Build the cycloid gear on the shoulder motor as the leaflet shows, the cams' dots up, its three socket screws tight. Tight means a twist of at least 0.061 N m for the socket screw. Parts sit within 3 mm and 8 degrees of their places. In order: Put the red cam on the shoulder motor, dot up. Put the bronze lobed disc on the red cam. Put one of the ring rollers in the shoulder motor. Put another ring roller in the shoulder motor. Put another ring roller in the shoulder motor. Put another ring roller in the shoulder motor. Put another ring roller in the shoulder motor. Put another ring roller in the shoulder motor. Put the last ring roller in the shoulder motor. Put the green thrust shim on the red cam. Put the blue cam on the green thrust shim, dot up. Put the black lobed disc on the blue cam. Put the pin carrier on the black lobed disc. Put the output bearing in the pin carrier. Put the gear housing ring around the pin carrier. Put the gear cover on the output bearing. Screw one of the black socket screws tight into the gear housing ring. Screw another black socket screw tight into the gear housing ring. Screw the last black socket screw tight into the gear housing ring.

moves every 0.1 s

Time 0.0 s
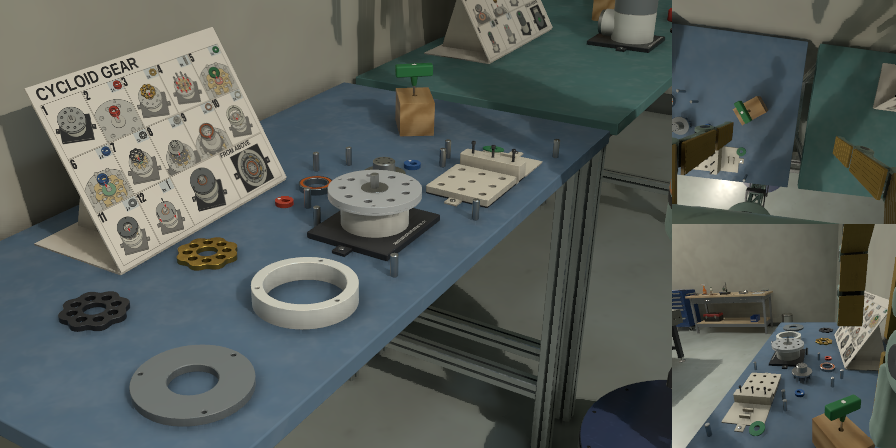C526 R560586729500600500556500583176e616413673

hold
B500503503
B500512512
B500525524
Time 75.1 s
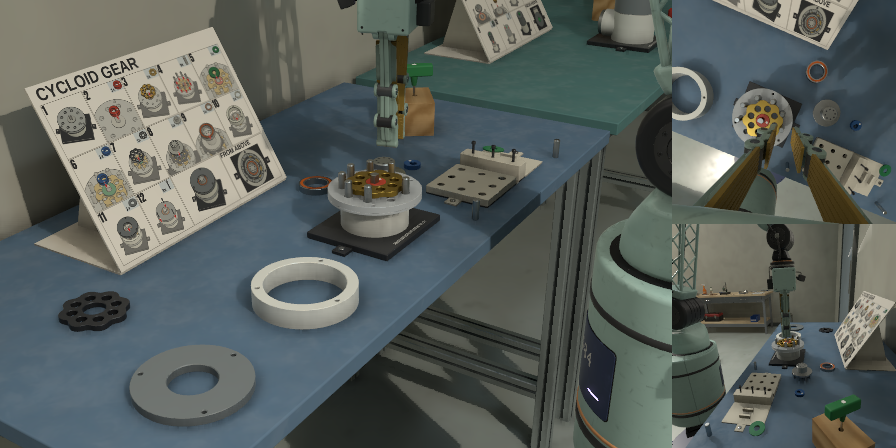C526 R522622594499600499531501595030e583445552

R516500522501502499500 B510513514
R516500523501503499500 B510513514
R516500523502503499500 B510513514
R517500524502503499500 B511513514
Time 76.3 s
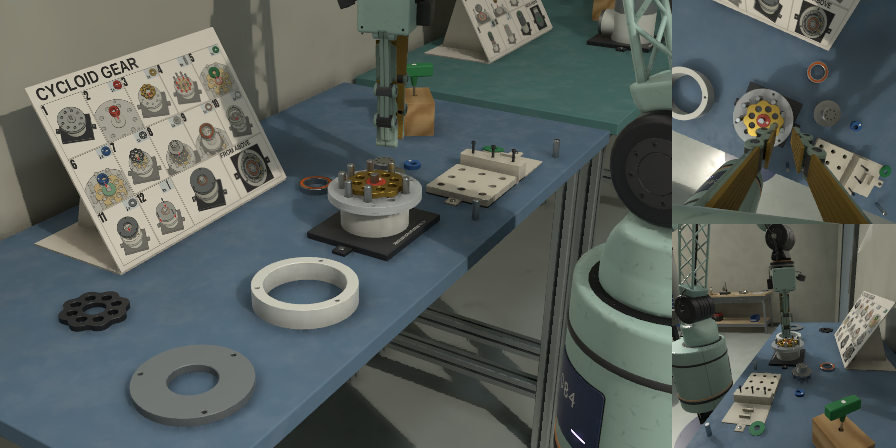C526 R522622593499600499531501595030e574446540

R519500523501503499500 B513512514
R519501524501503498500 B513512515
R520500523501503498500 B512512515
R520500523502503499500 B512512515
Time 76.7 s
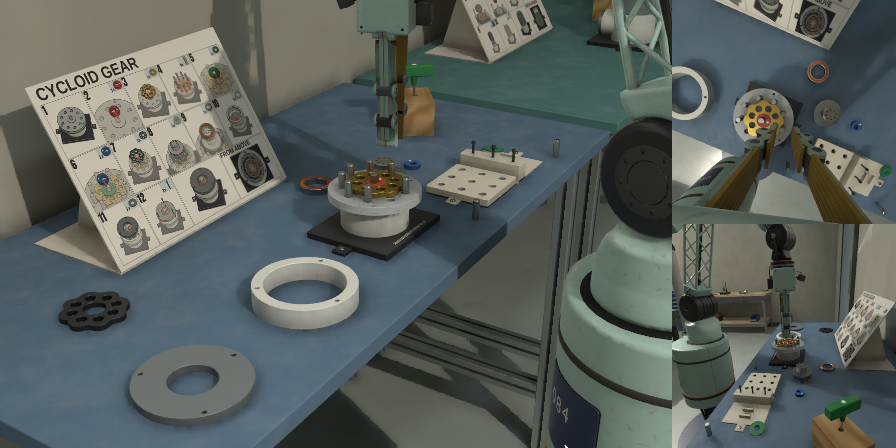C526 R522622594499600499531501595030e571446537

R520501523502503499500 B513512515
R520500522501503499500 B514512515
R519500523501503499500 B513512515
R520500523501503499500 B513511515
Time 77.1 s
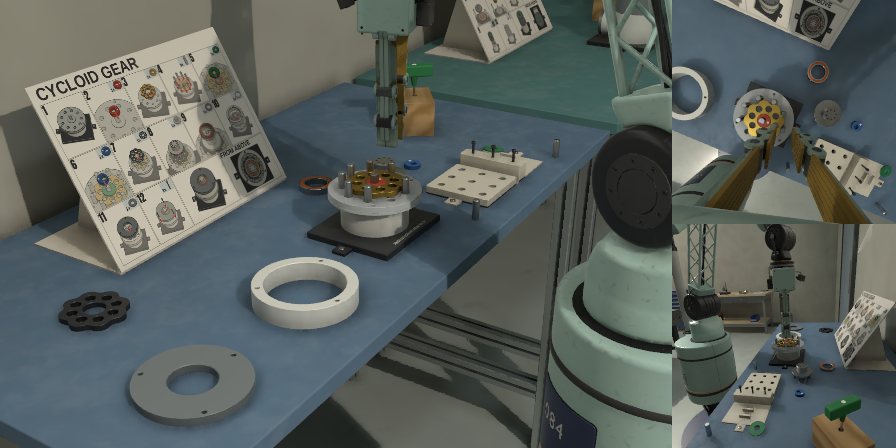C526 R522622593499600499531501595030e568447533

R520500522501503499500 B513511514
R519501522501503499500 B513511514
R521499521502503499500 B514510514
R519501523501503499500 B514511515
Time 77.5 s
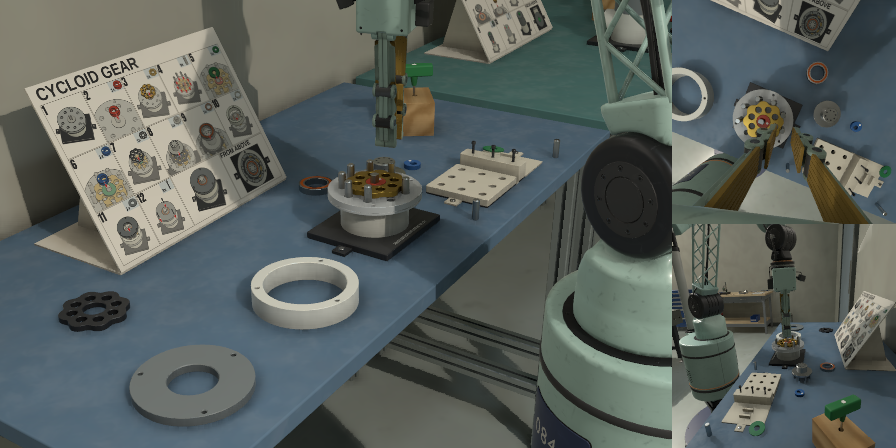C526 R522622594499600499531501595030e565447530

R521500521501503499500 B513511515
R520501521501503499500 B513510514
R519500520501502499500 B513509514
R520499520501502499500 B513509514
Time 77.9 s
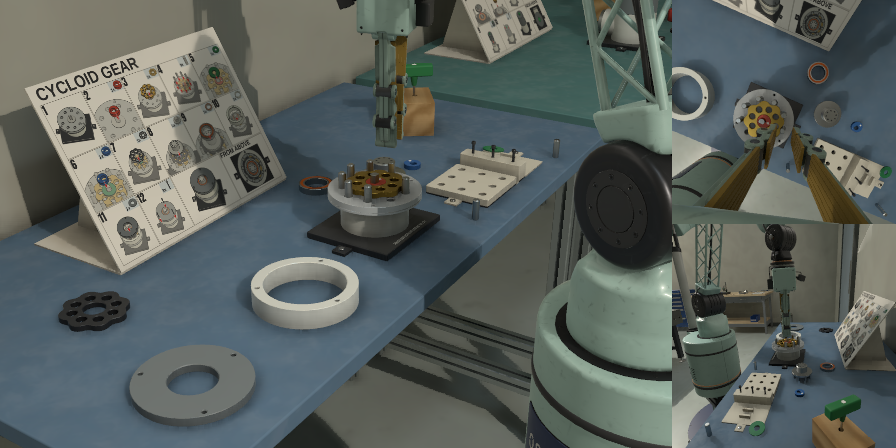C526 R522622593499600499531501595030e562448527

R520500520501503499500 B513509513
R520501519501503499500 B513509513
R519500519501503499500 B513509513
R519500519501503499500 B513509513
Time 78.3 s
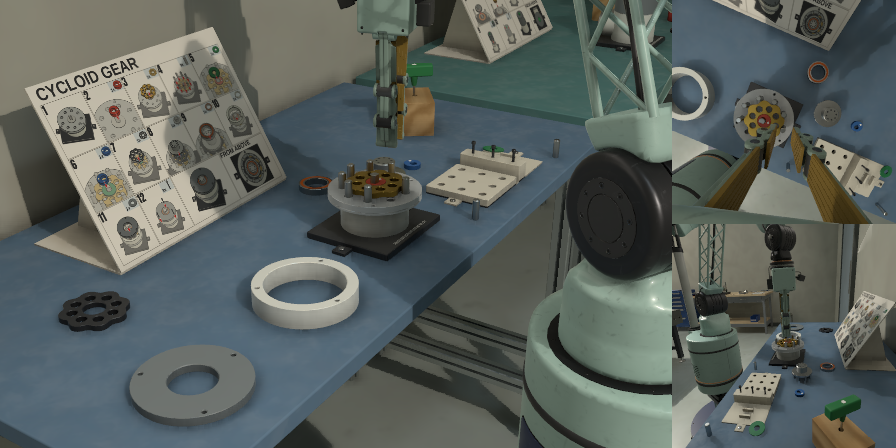C526 R522622593499600499531501595030e560449525

R519500519501503499500 B513508513
R519500518 B513507513
R519500517501502499500 B512508513
R519500517501503499500 B512508512
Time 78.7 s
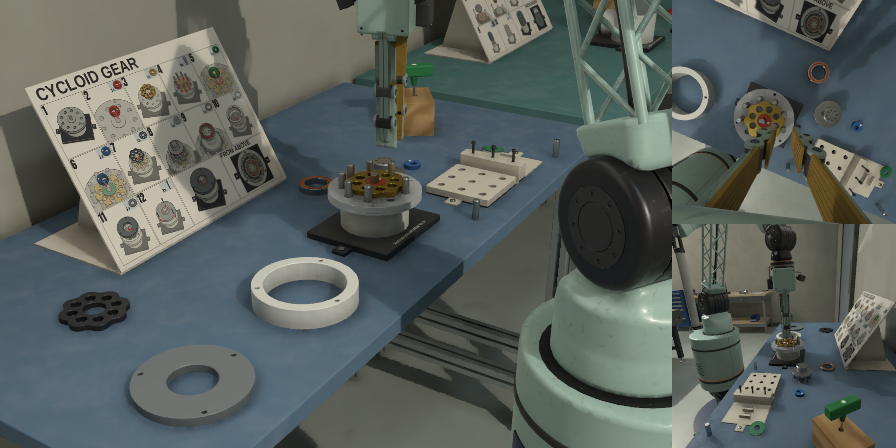C526 R522622593499600499531501595030e557450522

R518500517501503499500 B512507512
R517501517501502499500 B512507512
R518500515501502499500 B512506512
R516500515501502499500 B511506511
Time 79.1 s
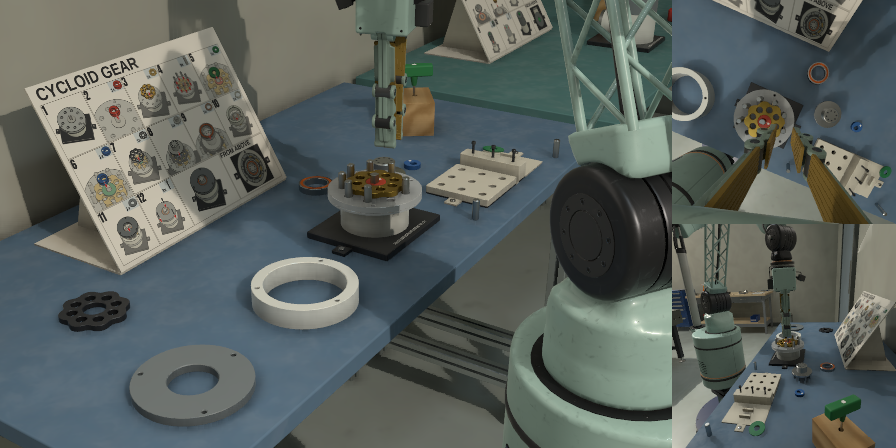C526 R521622593499600500531501595030e555451520

R516500515501502499500 B510506510
R517500514501502499500 B511505510
R516501514500502499500 B511505511
R516500513500502499500 B510506510
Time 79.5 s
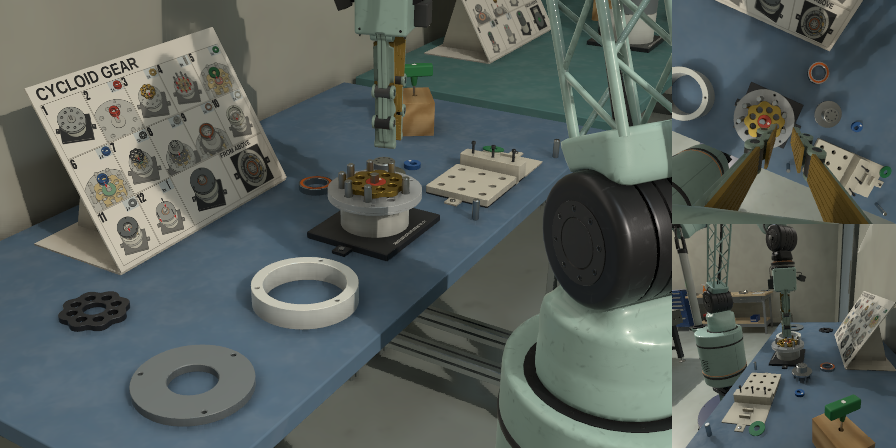C526 R522622593500600499531501595030e553452518

R515499513501502499500 B510505509
R514500513501502499500 B510504509
R513500512501502500500 B509505509
R514500511501502500500 B508504509
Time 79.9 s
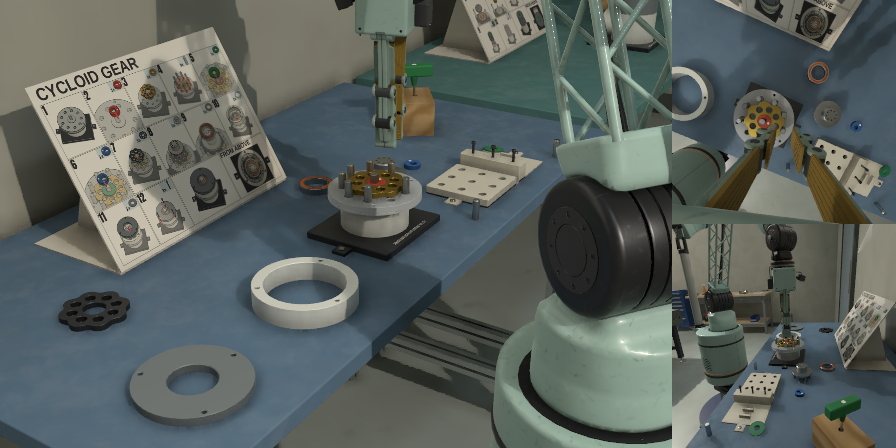C526 R522622593499600500531500595030e551453516

R513500510 B508503509
R512501511500501499500 B508504508
R513499509500502499500 B508504507
R511500510 B508503507
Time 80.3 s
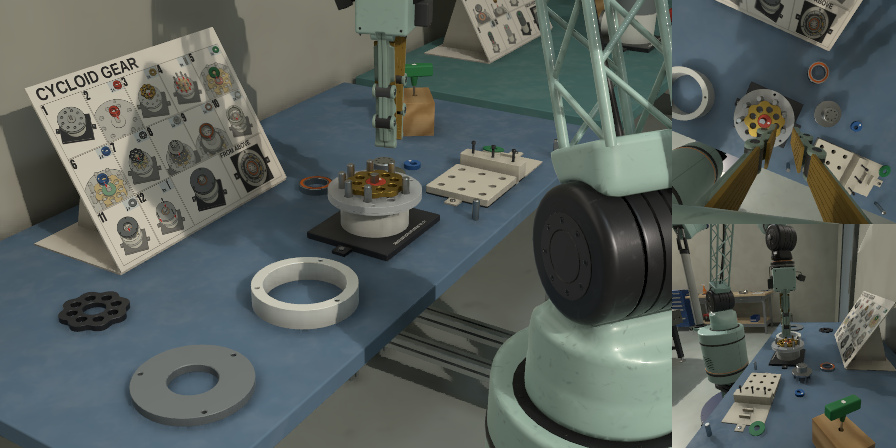C526 R522622593500600500531500595030e550454515

R510501509500502500500 B507503507
R510500508 B506503506
R510500507501501499500 B506502506
R508500507501501499500 B506502506
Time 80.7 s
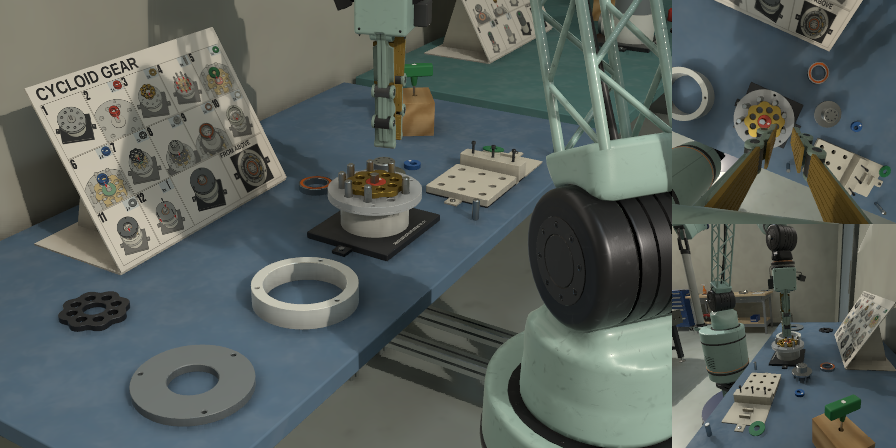C526 R521622593500600500531500595030e549454514

R508500507 B506503506
R508500507500501500500 B505502505
R507500506 B504501504
R506500506 B504502504
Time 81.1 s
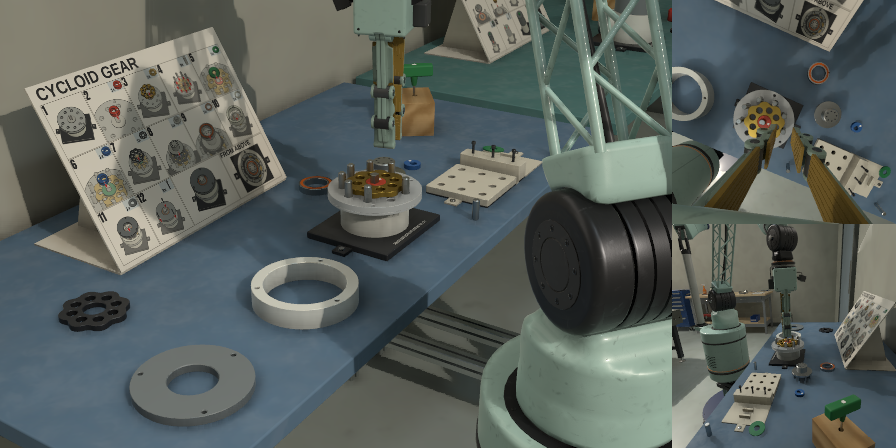C526 R521622593500600500530500595030e548455513

R506499504501501500500 B504502503
R505500503 B504501503
R505501503 B503501503
R504500503 B502501503
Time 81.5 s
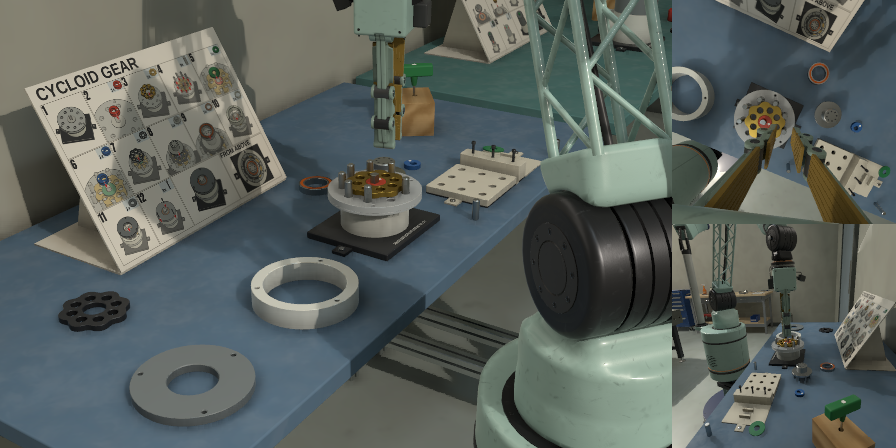C526 R521622592500600500530500595030e547455512

R503500503500501500500 B502501502
R501500502
R501500501 B501500501
R501500501
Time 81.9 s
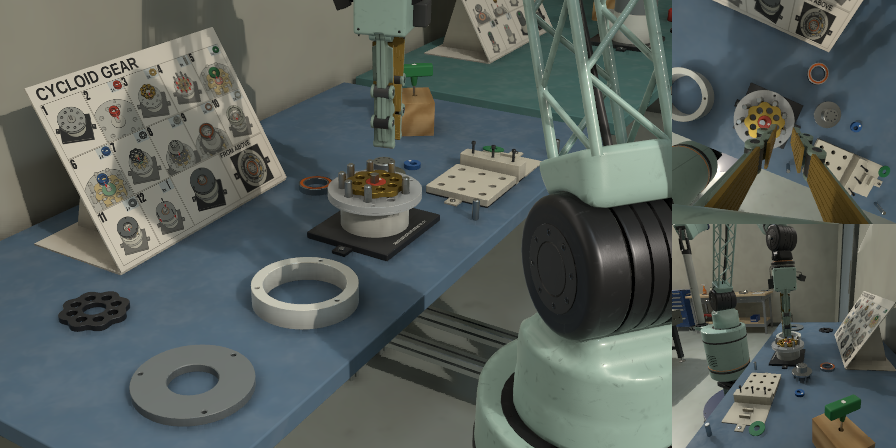C526 R521622593500600500531500595030e547455512

hold
R501500500
hold
hold
hold
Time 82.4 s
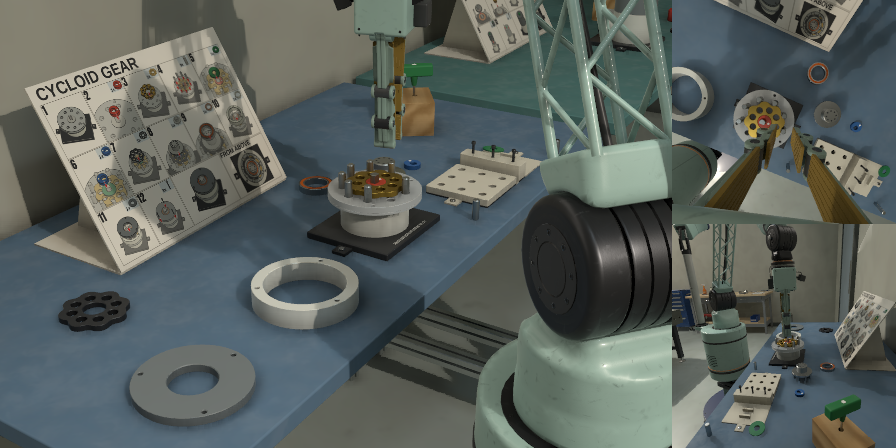C526 R521622593500600500531500595030e547455512

R507501499
R517505499
R531514498
R542524497
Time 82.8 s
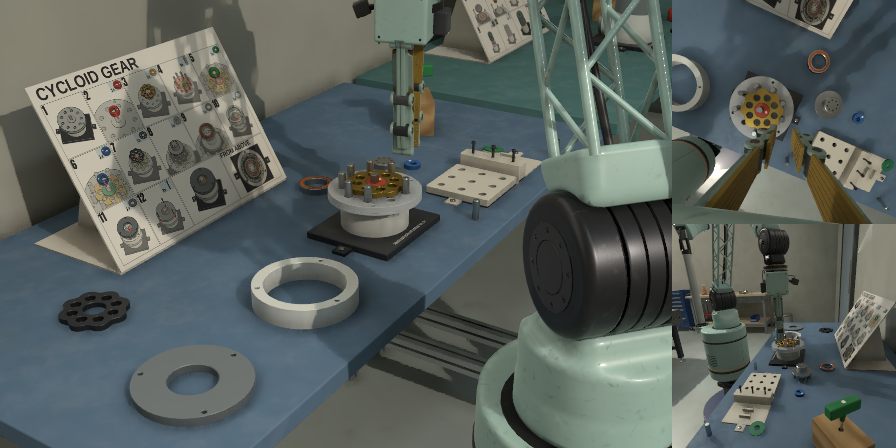C526 R531626592499600500531500595030e550455513

R549530496
R550530496500500499500
R545526496
R537521496
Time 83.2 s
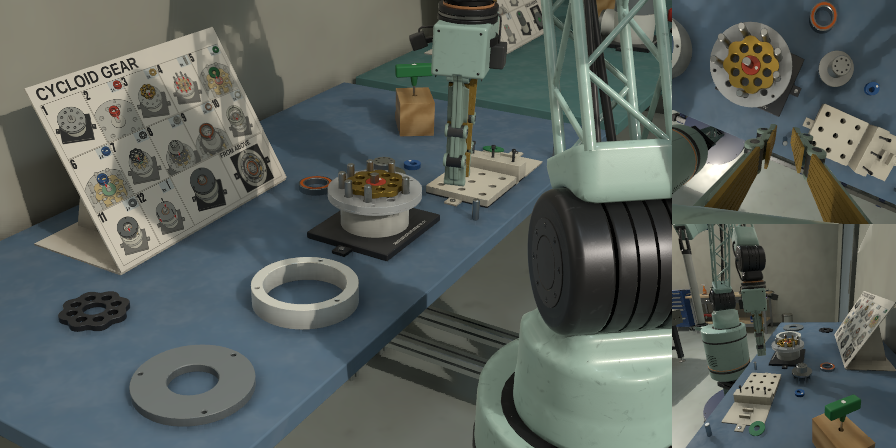C526 R551639590498600500531501595030e559459521

R526515498
R517510499
R508504500
hold
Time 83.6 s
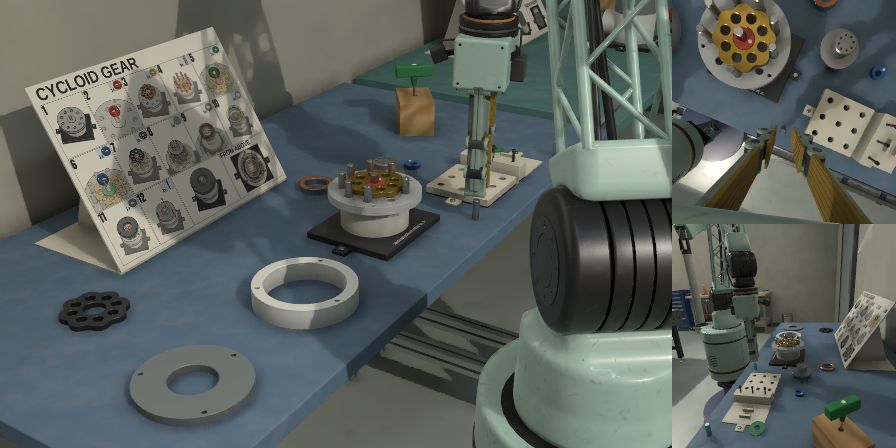C526 R558642590499600500531500595030e563460524

hold
hold
R500509499
R500518499500500499500
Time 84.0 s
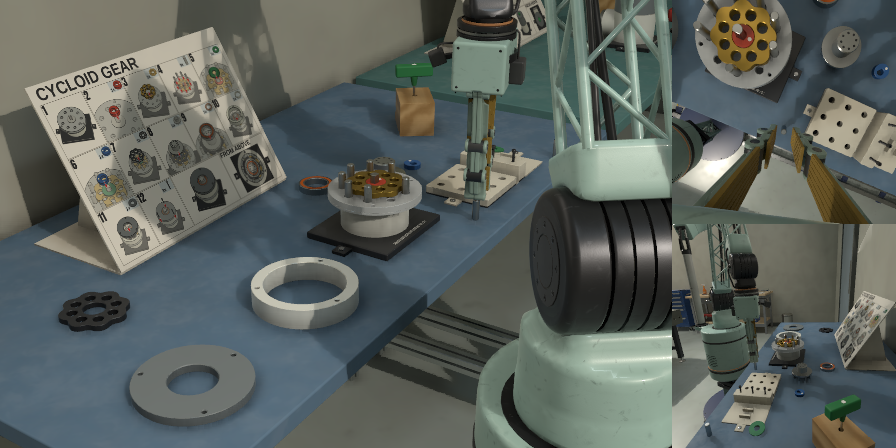C526 R558645590500600500531500595030e563461525

R500520500
R500514499500500500470
R500508499
hold
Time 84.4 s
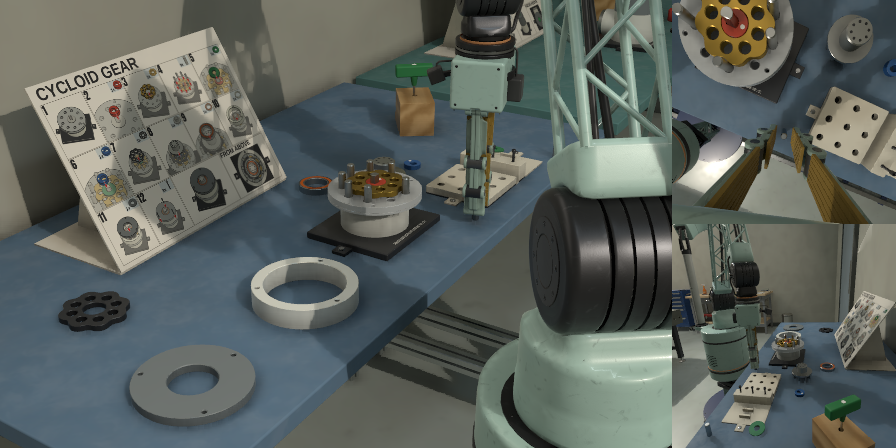C526 R558651590500600500531500595027e562464531

hold
hold
hold
R500498500
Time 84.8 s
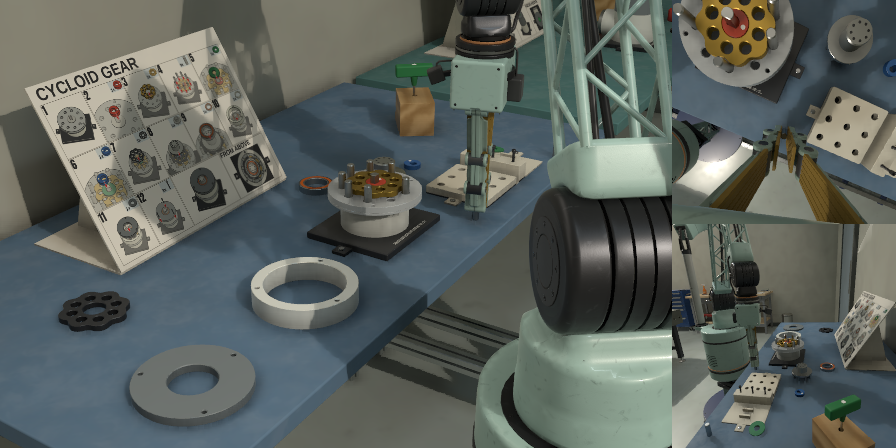C526 R558650590500600500531500595010e562464530

R499489499
R496477498
R486464493
R475457487
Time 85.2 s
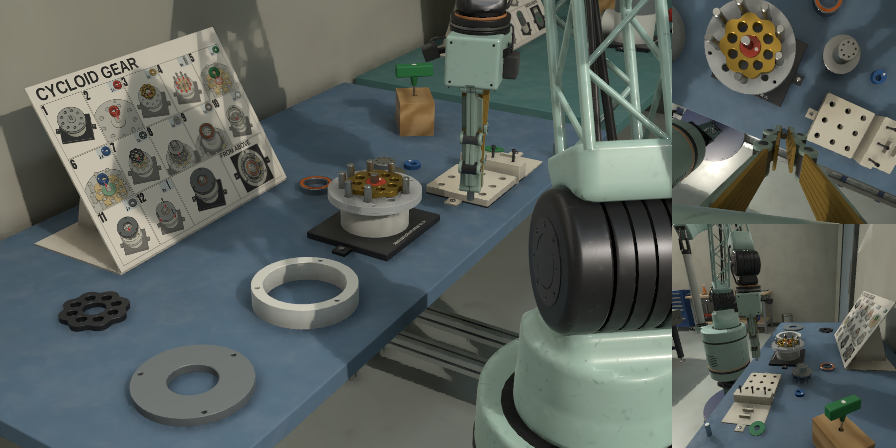C526 R553638588500600501531499595010e561459522

R462458479
R453465474
R448470472
R449474473
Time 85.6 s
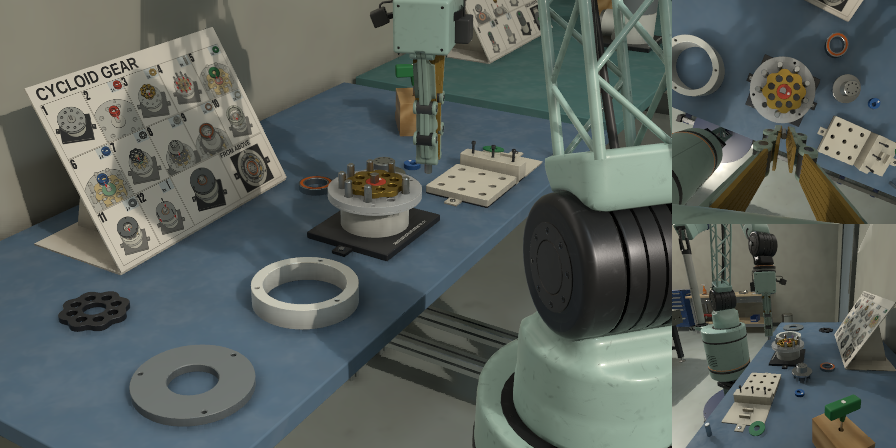C526 R533623576503600502531497595010e553450502

R456491476
R467509482
R481518491
R493517496
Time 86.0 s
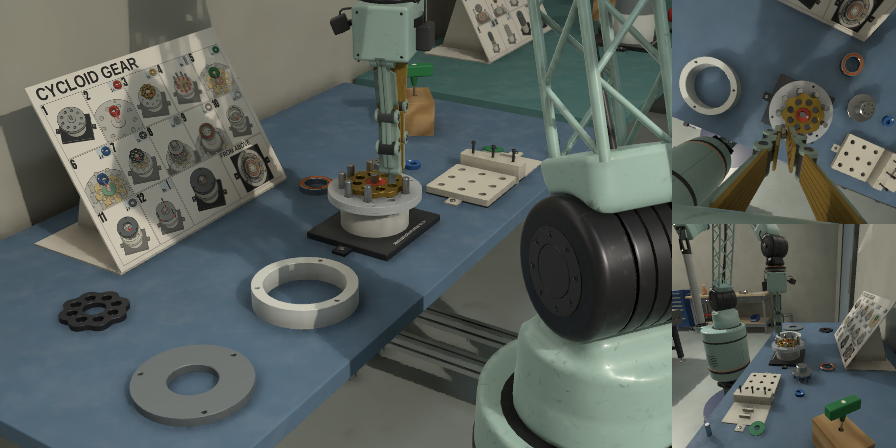C526 R521626570502600500531499595010e547450499

R499511499
hold
hold
hold
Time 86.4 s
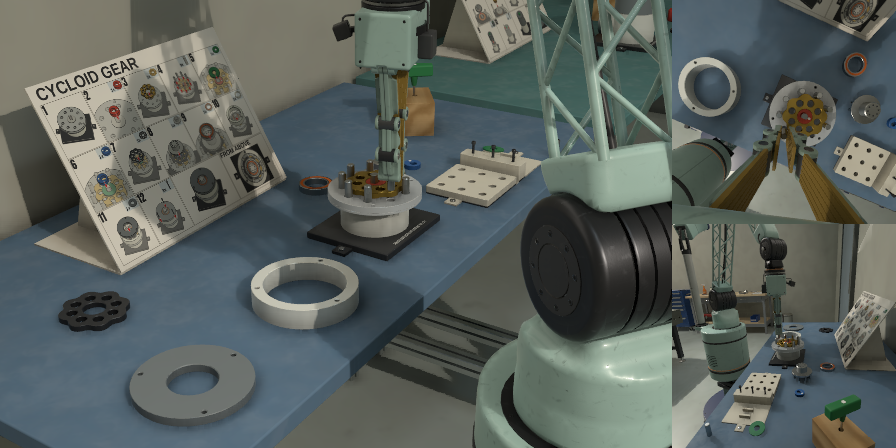C526 R521628570500600500531500595010e547451501

R500505500
R500510500
R500512501
R500512500
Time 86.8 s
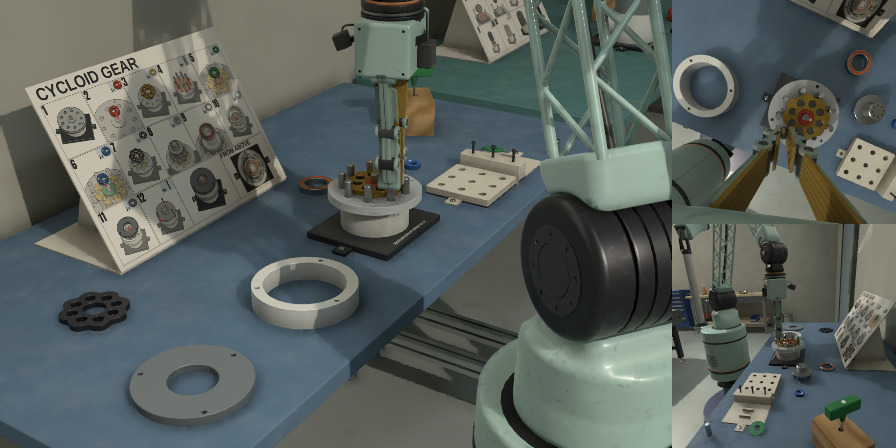C526 R521632570500600499531500595010e546452504

R500510500
R500508500
hold
hold
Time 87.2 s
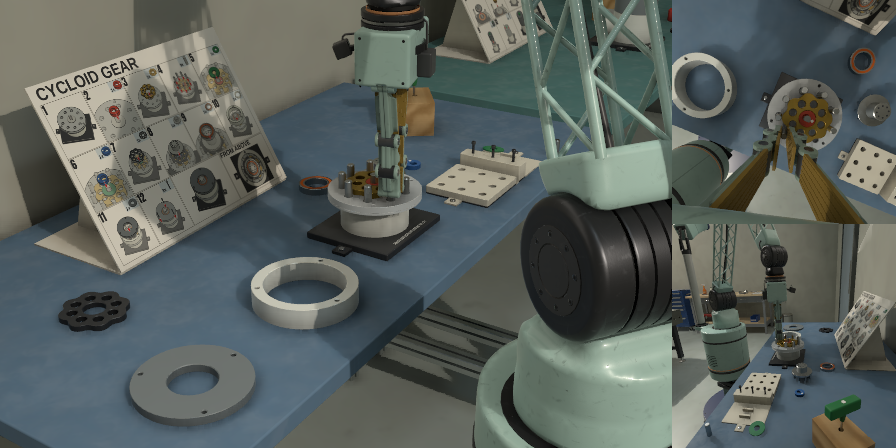C526 R521634570500600500531500595010e545453506

R500501500
hold
R500501500500500500510
R500501500500500500508
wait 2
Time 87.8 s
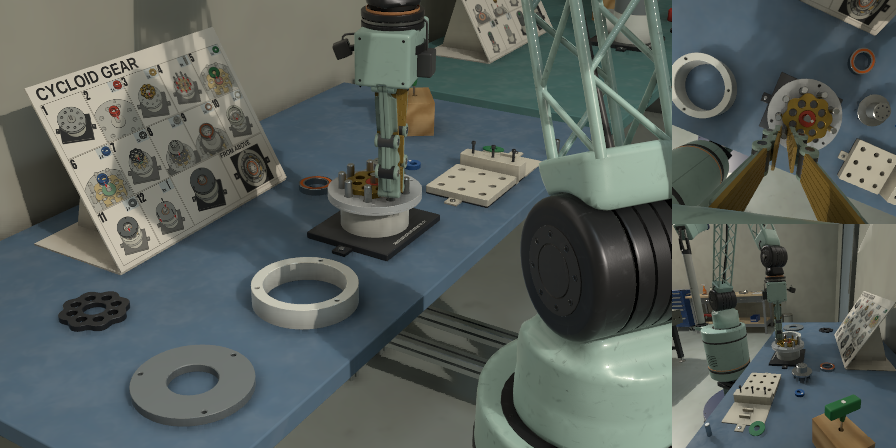C526 R521634570500600500531500595018e545453506

hold
hold
R500499500
R501491501
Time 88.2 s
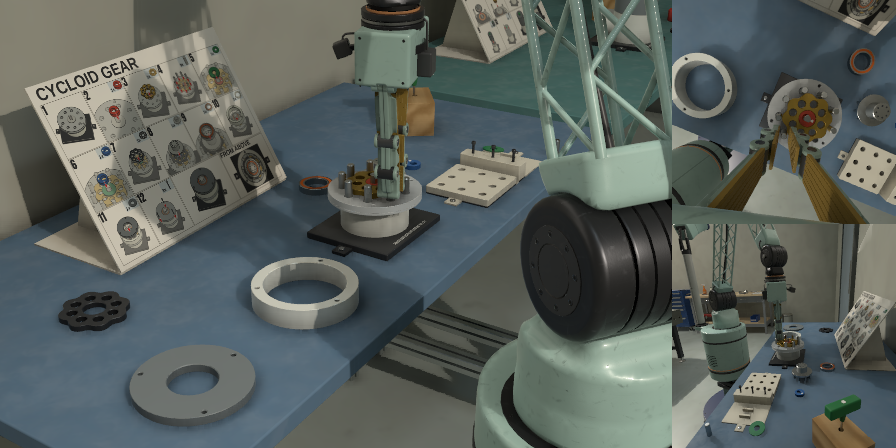C526 R521634570500600500531500595019e545453506

R504482505500500500511
R516478516
R528481530
R537494540
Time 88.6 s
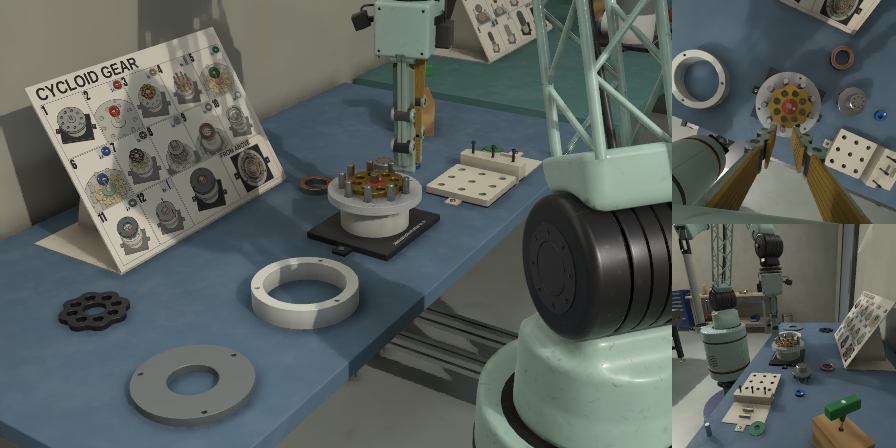C526 R530625579499600500531500595029e550451504

R541505545
R544511547
R545511546
R545511547
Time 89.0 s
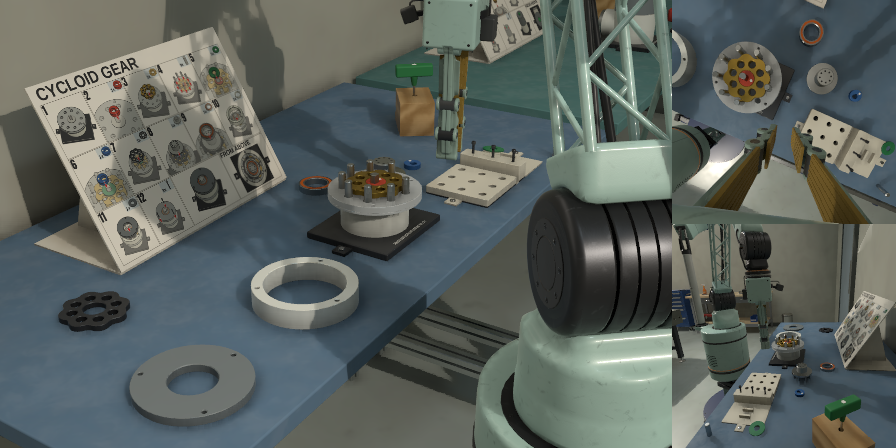C526 R549629599498600498531502595029e558457519

R544511547
R544511547
R544511546
R545511547
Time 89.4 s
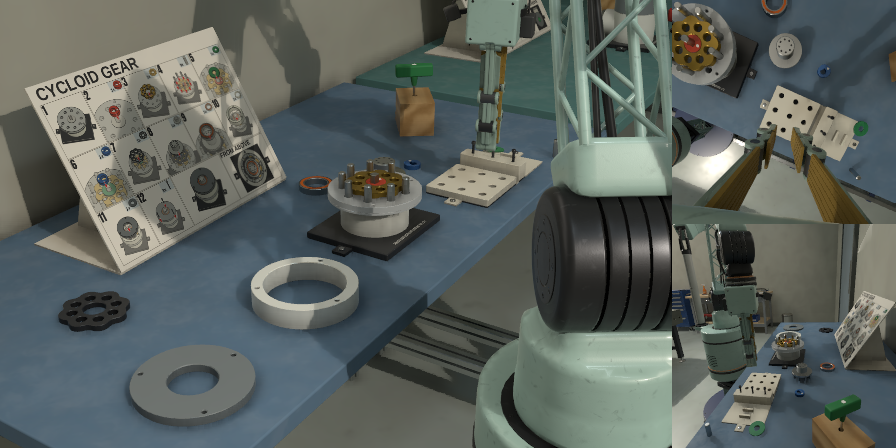C526 R568634619499600498531503595029e568466534

R545511547
R545511547
R544511547
R544511547
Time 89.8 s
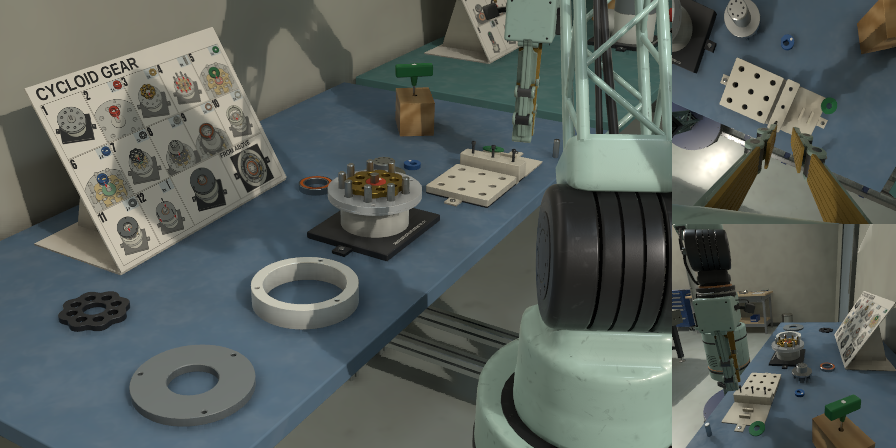C526 R587638640499600498531503595029e578478549

R542511545
R537510539
R530508531
R522506522
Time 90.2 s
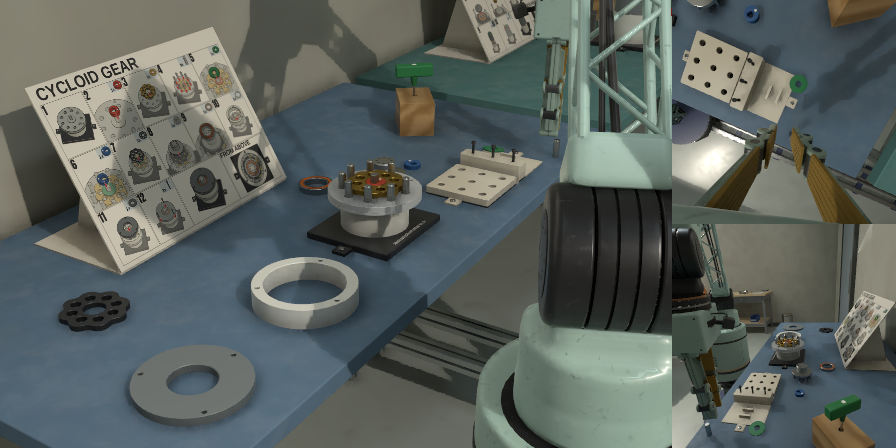C526 R602641655499600498531502595029e587489560

R514505515
R506502508
hold
R500500500
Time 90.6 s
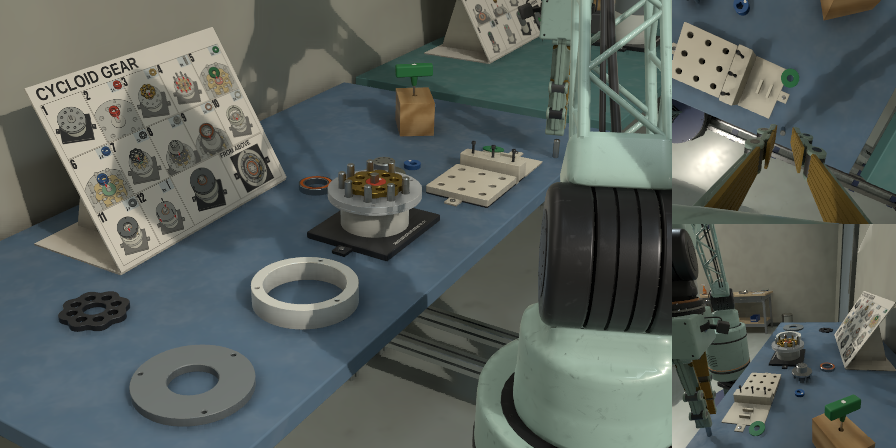C526 R604642658500600499531501595029e588492562

hold
hold
hold
R501509498
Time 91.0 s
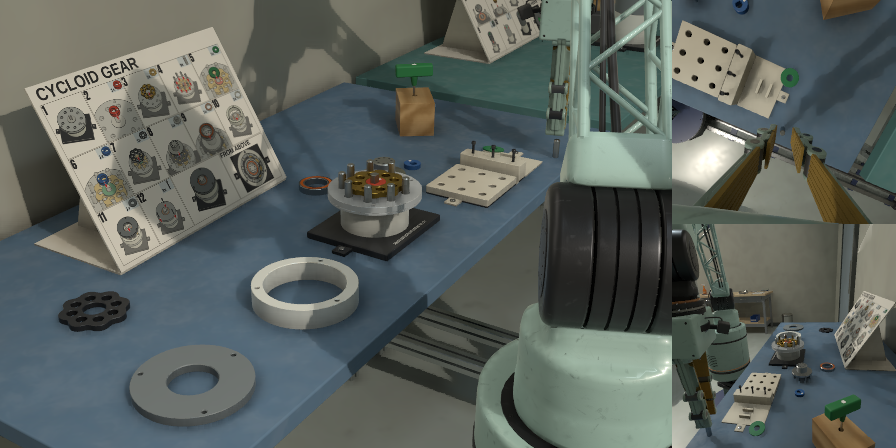C526 R604642658500600500531500595029e588491562

R503518497
R503520498
R501515499500500500471
R500508499
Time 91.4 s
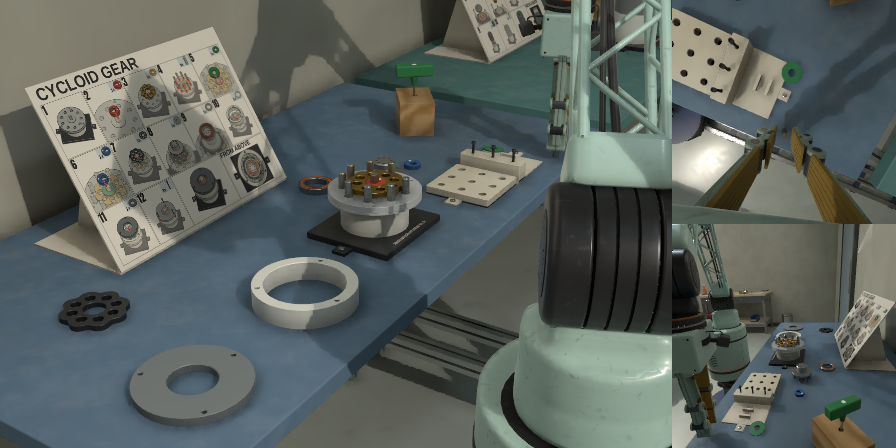C526 R605650657500600499531500595029e589494564

hold
hold
hold
R500500501
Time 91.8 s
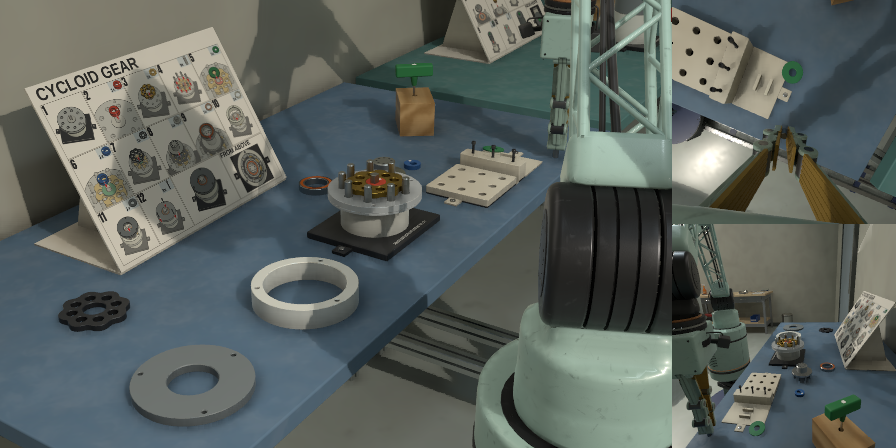C526 R605650657500600500531500595010e589495564

R499498501
R499490499
R496479496
R486469487
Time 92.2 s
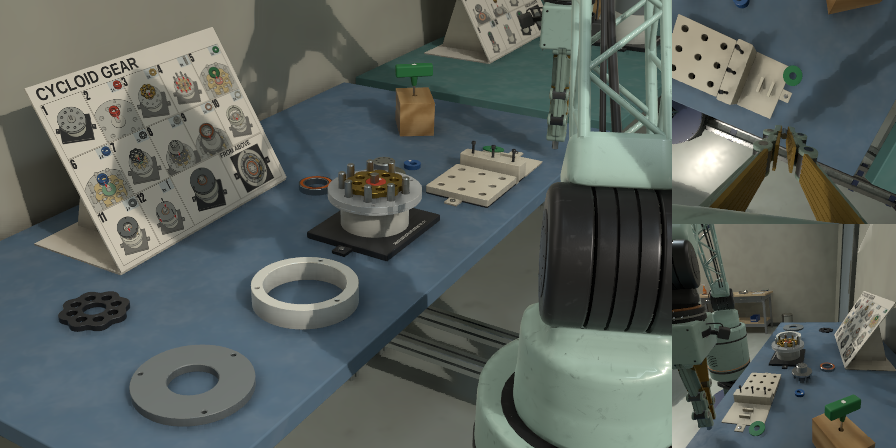C526 R604644656500600500531500595010e588492562

R474466476
R463473466
R456485459
R453492457
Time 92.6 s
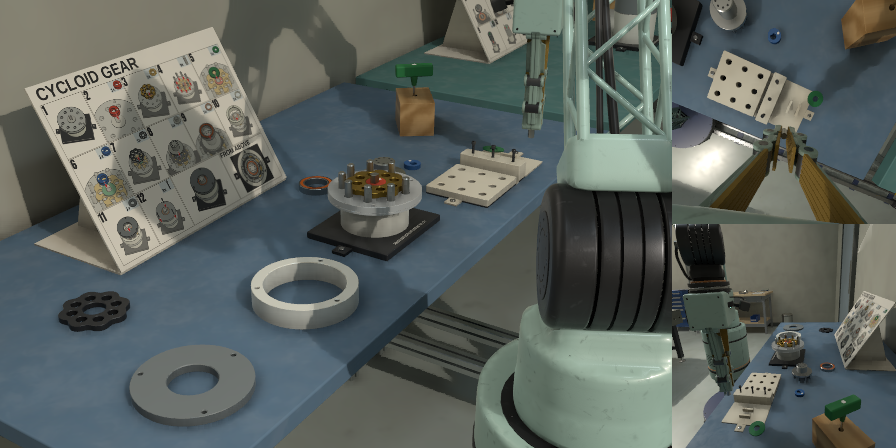C526 R587634640501600502531498595010e579478549

R452491455
R452491455
R453492456
R453492456
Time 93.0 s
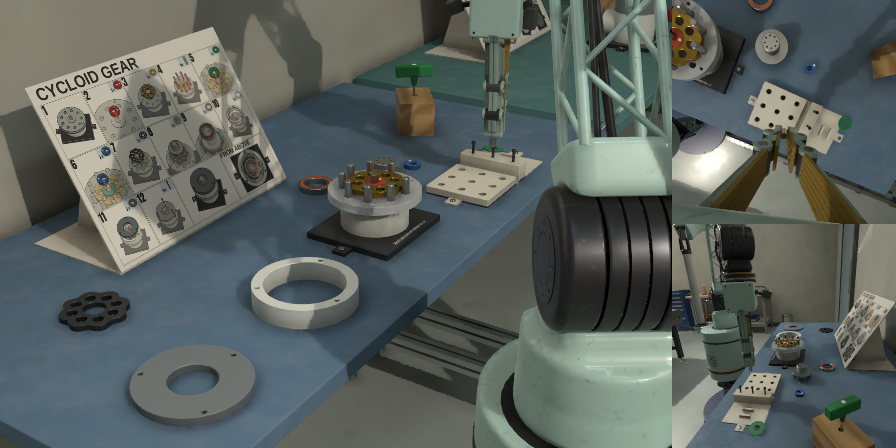C526 R566630621502600502531498595010e568467535

R453492456
R452492456
R452492456
R453491456
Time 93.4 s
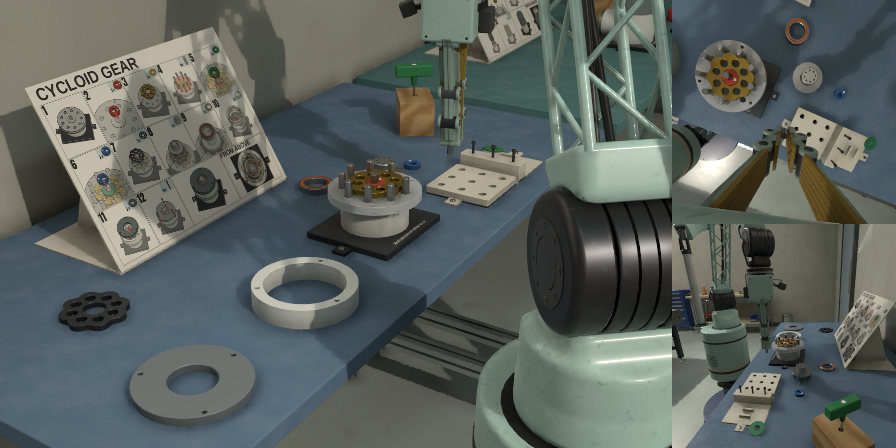C526 R545627602502600502531498595010e558458521

R455492458
R460494463
R468496470
R479502481
